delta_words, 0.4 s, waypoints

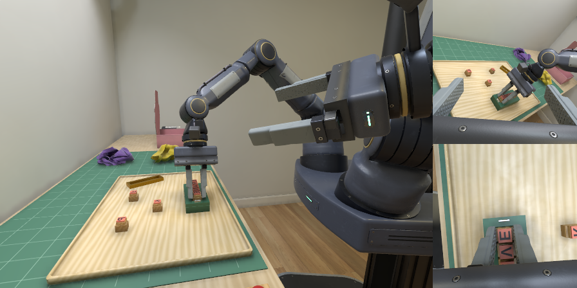R -49 238 509, 6 93 -35, -98 -1 -18, 23. L 80 17 297, -78 23 58, 45 -44 78, 110. Camera 285, 0 21 98, 100 0 0

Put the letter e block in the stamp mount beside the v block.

R right 1 down 2 tipright 1 open 17 L right 0 tipaway 0
